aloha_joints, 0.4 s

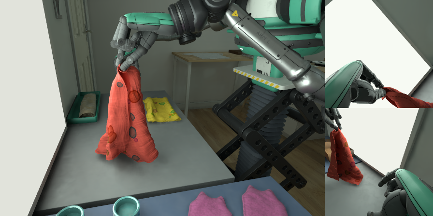R joints 52 57 -54 102 94 -39 5, 526 -108 898, -10 53 -84, 86 47 20, 40, tips 15 9 124, 15 84 125, 7 43 74, -10 41 66, -22 39 60. L joints 28 41 -13 126 30 -62 17, 561 190 1010, 50 -7 -86, -82 30 -50, 0, tips 15 -39 126, 17 -52 126, 6 -44 67, -10 -42 59, -21 -40 53. Torso joints 238. Base. Camera 578 635 1089, -22 -89 -39, -97 23 2
[0.484, 0.717, -0.233, 2.193, 0.519, -1.088, 0.302, 0.00, 0.015, -0.039, 0.126, 0.017, -0.052, 0.126, 0.006, -0.044, 0.067, -0.010, -0.042, 0.059, -0.021, -0.040, 0.053, 0.913, 0.991, -0.948, 1.788, 1.634, -0.683, 0.080, 0.41, 0.015, 0.009, 0.124, 0.015, 0.084, 0.125, 0.007, 0.043, 0.074, -0.010, 0.041, 0.066, -0.022, 0.039, 0.060, 0.238, 0.000, 0.000, 0.000]

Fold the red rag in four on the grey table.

[0.448, 0.646, -0.209, 2.371, 0.292, -1.202, 0.487, 0.00, 0.015, -0.049, 0.123, 0.018, -0.043, 0.123, 0.006, -0.044, 0.067, -0.011, -0.042, 0.058, -0.022, -0.040, 0.054, 0.848, 1.080, -0.962, 1.890, 1.643, -0.507, 0.187, 0.41, 0.015, 0.009, 0.124, 0.015, 0.084, 0.125, 0.007, 0.043, 0.075, -0.010, 0.041, 0.066, -0.021, 0.039, 0.060, 0.237, 0.000, 0.000, 0.000]
